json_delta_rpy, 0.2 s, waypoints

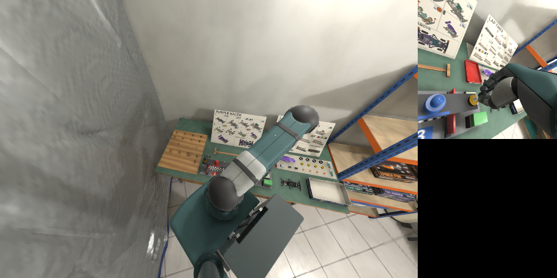R 56 -421 170, -2 -12 -99, -3 -99 12, 8, tips 15 34 124, 24 57 125, 7 57 125. Base. Camera -4 125 1053, 45 -38 -81, -65 -76 0

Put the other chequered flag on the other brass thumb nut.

{"arm": {"position": {"x": 0.7, "y": 1.2, "z": -10.2}, "rotation": {"roll": 1.8, "pitch": -0.2, "yaw": -0.5}, "grip": 0.00, "thumb": {"thumb_x": 1.2, "thumb_y": 11.8, "thumb_z": -3.5}, "index": {"index_x": -1.5, "index_y": -6.9, "index_z": -2.6}, "middle": {"middle_x": -0.2, "middle_y": -4.2, "middle_z": -2.0}}}
